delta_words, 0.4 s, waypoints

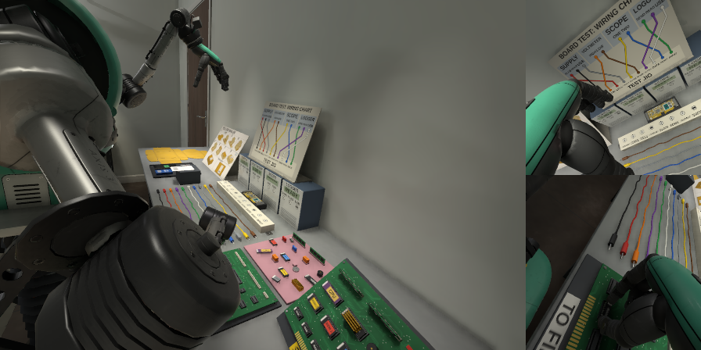R -132 453 527, 0 100 0, -46 0 89, 8, tips 15 30 124, 15 62 125, 7 44 71, -10 40 63, -21 40 57. L -190 -21 930, 0 100 0, -82 0 -57, 96, tips 15 12 123, 21 -106 124, 4 -106 125, -13 -107 122, -28 -104 102. Base. Camera 478, 3 31 95, 100 -9 0

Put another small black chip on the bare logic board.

R down 7 close 8t501517495i503484494m500500495r500500495l500500497 L right 0
